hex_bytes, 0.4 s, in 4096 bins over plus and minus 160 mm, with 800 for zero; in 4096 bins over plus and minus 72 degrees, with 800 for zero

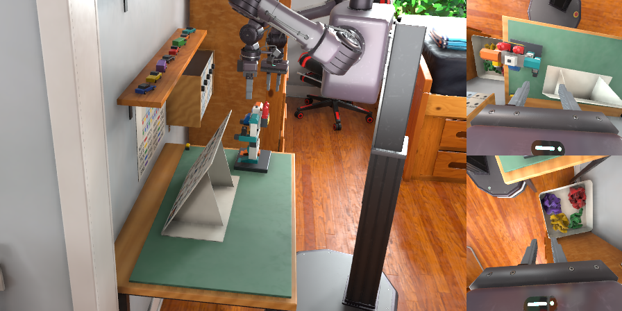R 202 738 2147, 0 100 0, -97 0 24, 28. L 82 621 1747, 1 100 -1, -4 -1 -100, 60. Base. Camera 954, 2 45 89, 100 -4 0

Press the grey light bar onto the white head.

800800800800800800BF784F8D27E58018004E7755800800800
